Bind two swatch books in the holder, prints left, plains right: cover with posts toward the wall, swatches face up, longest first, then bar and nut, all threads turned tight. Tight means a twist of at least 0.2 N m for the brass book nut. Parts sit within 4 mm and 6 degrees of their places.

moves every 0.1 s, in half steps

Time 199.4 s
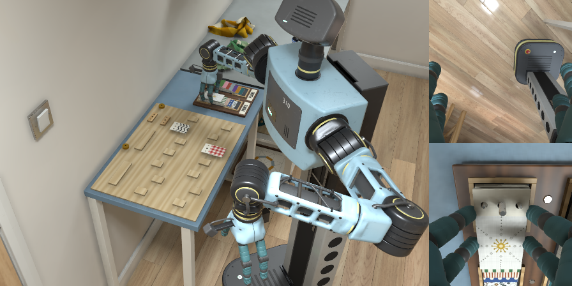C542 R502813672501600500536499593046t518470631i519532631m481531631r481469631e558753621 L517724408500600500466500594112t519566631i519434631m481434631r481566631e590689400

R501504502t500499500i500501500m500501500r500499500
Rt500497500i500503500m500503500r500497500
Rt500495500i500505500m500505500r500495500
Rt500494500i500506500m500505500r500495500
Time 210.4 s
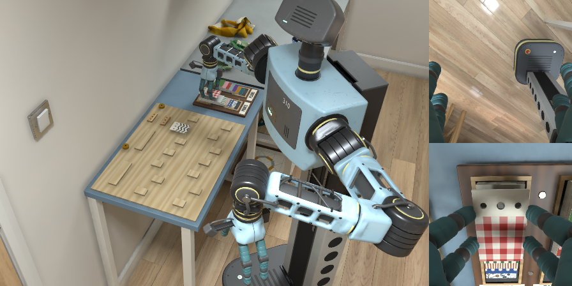C542 R501809672500600500537500593046t518470631i519531631m481531631r481470631e559753622 L517724408500600500466500594112t519566631i519434631m481434631r481566631e590690400

R501522502
R500522500
R500518500t500509499i500485497m500485497r500515497
Rt500503499i500495499m500495499r500505499
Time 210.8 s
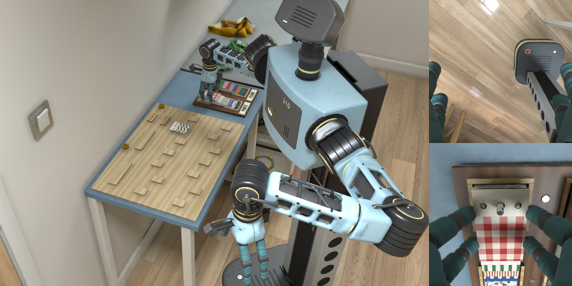C542 R501813672500600500537500593046t518470631i519531631m481531631r481470631e558753621 L517724408500600500466500594112t519566631i519434631m481434631r481566631e590690400

Rt500499500i500501500m500501500r500499500
Rt500497500i500503500m500503500r500497500
Rt500495500i500505500m500505500r500495500
Rt500495500i500505500m500505500r500494500
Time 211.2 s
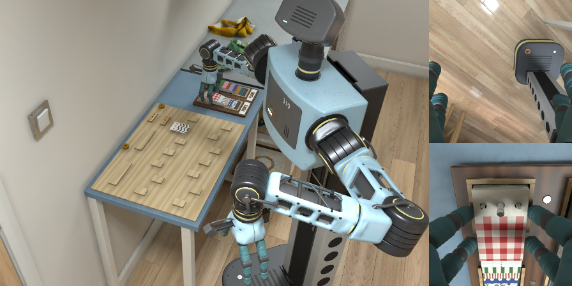C542 R502813672500600500537500593052t518466631i519534631m481534631r481467631e558753621 L517724408500600500466500594112t519566631i519434631m481434631r481566631e590690400

Ri500503500m500503500r500496500
hold
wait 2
R500492500
R500482500t500497500i500503500m500503500r500497500
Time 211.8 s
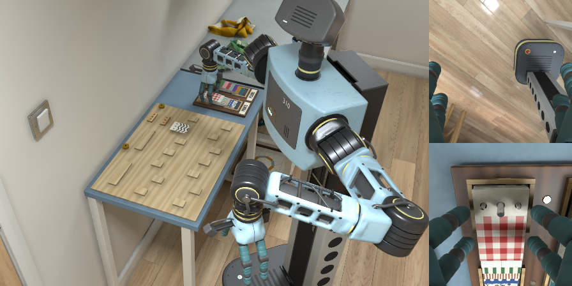C542 R501813672500600500537500593058t518463631i519537631m481537631r481463631e558753621 L517724408500600500466500594112t519566631i519434631m481434631r481566631e590690400

R501466497
R497454490i500502500m500502500r500498500
R488454475
R476464454
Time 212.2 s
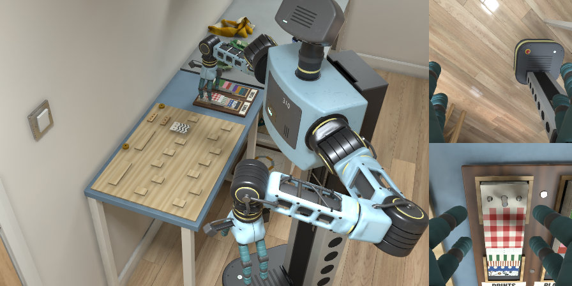C542 R501806671500600501537500593063t518460631i519539631m481539631r481461631e559753621 L517724409500600500466500594112t519566631i519434631m481434631r481566631e590690400

R460480426e497510488
R444492403e492518482
R432498382e483524478
R426500372e473530474
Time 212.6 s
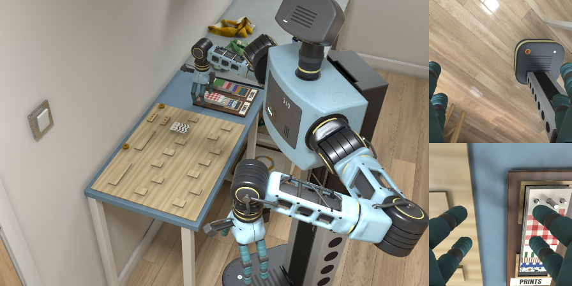C542 R492804657500600501537499593063t518460631i519539631m481539631r481461631e558755619 L517724408500600500466500594112t519566631i519434631m481434631r481566631e590689400

R425500365e466530473
R426500367e460528475
R433506379
R443512397
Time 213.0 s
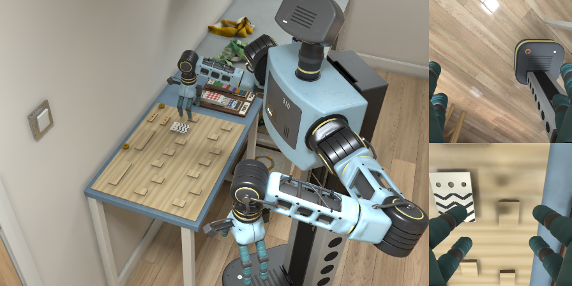C542 R480804635501600501537499593063t518460631i519539631m481539631r481461631e552760614 L517724408500600500466500594112t519566631i519434631m481434631r481566631e590690400

R457524425
R471532450
R486532471
R496526489
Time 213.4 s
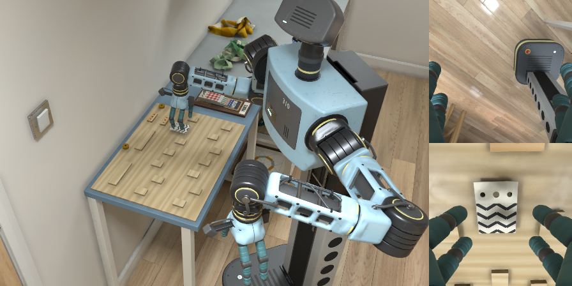C542 R473809624501600501537499593063t518460631i519539631m481539631r481461631e548763611 L517724408500600500466500594112t519566631i519434631m481434631r481566631e590690400

R500514496498500501500
hold
hold
hold
R502508503t500501500i500499500m500499500r500501500
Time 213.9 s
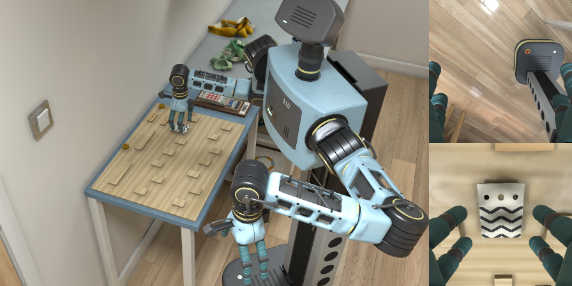C542 R473811623500600500537500593063t518460631i519539631m481539631r481461631e548763610 L517724408500600500466500594112t519566631i519434631m481434631r481566631e590690400

R502516503t500505500i500493500m500493500r500507500
R504526502t500501500i500499500m500499500r500501500
R503530501t500506500i500491499m500491499r500509499
R503526501t500500501i500501500m500501500r500499500
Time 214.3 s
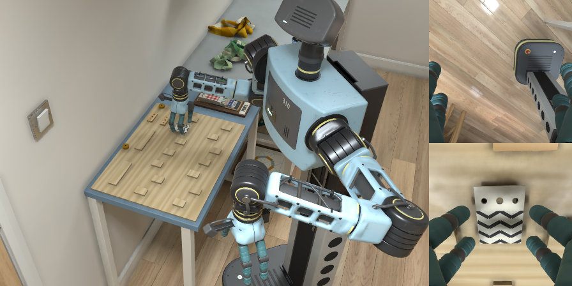C542 R473814624500600500537500593056t518463631i519535631m481535631r481465631e548763610 L517724408500600500466500594112t519566631i519434631m481434631r481566631e590690400

R501520502
R500512500t500498500
hold
R503502501
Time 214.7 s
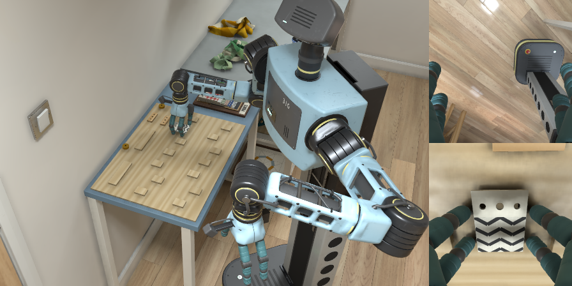C542 R473817624500600500537500593057t519463631i519536631m481536631r481464631e548764609 L517724408500600500466500594112t519566631i519434631m481434631r481566631e590690400

R503500501t500505500i500495500m500495500r500505500
hold
Rt500505500i500495500
Rt500505500i500495500m500495500r500505500
Rt500505500i500499500m500495500r500501500
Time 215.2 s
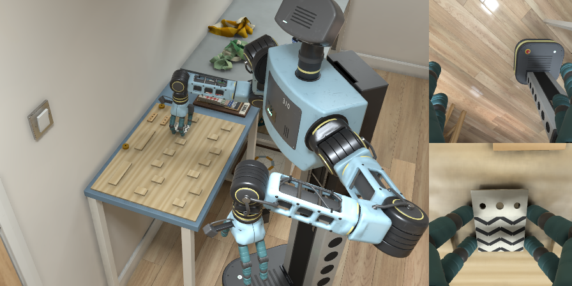C542 R473817624500600500537500593049t519467631i519532631m481532631r481468631e548764609 L517724408500600500466500594112t519566631i519434631m481434631r481566631e590690400

Rt500504499i500493499m500493499r500507499
Rt500509498i500485497m500485497r500515497
Rt500513497i500478495m500479495r500522495
Rr500520495
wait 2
R501490502
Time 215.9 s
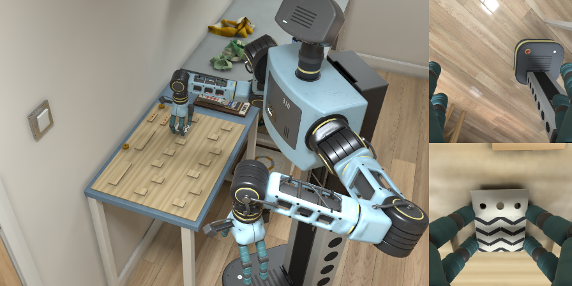C542 R473817624500600500537500593046t519469631i519531631m481531631r481469631e548764609 L517724408500600500466500594112t519566631i519434631m481434631r481566631e590690400

R504478502
R507456512
R518440527
R531436554
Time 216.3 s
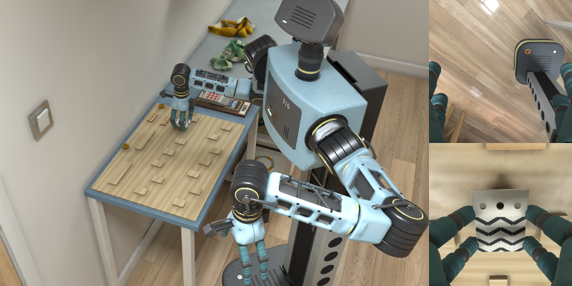C542 R475810626500600500537500593046t519469631i519531631m481531631r481469631e549763610 L517724408500600500466500594112t519566631i519434631m481434631r481566631e590690400

R546446580e530476531
R563466609e538470534
R575482630e540468534
R582494642e538468531
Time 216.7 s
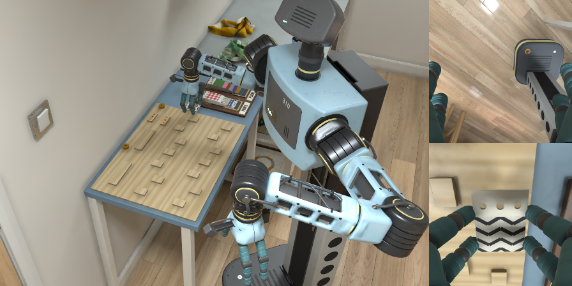C542 R485804644500600499537500593046t519469631i519531631m481531631r481469631e555759615 L517724408500600500466500594112t519566631i519434631m481434631r481566631e590690400

R583498644e532468532
R578498635e524468530
R569500620e516470528
R553504592
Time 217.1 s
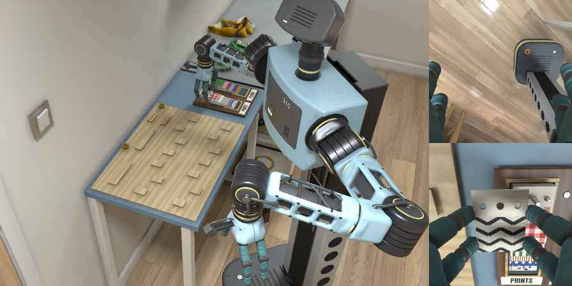C542 R496804664500600499537501593046t519469631i519531631m481531631r481469631e559753621 L517724408500600500466500594112t519566631i519434631m481434631r481566631e590690400

R538510566
R524512537
R510512517
hold
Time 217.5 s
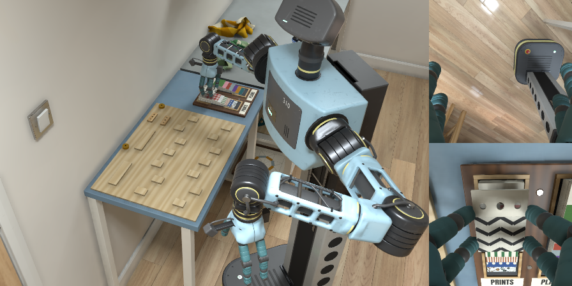C542 R501806672500600500537500593046t519469631i519531631m481531631r481469631e559751623 L517724409500600500466500594112t519566631i519434631m481434631r481566631e590689400

hold
hold
R502500499
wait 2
R503502501503502501500
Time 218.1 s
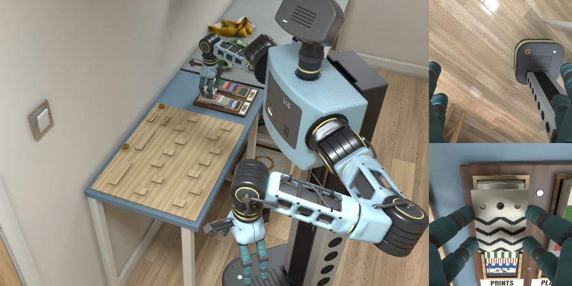C542 R501806672500600500537500593046t519469631i519531631m481531631r481469631e559752623 L517724408500600500466500594112t519566631i519434631m481434631r481566631e590689400

R503504501
R503510501
R500514500502500499500
R500512500
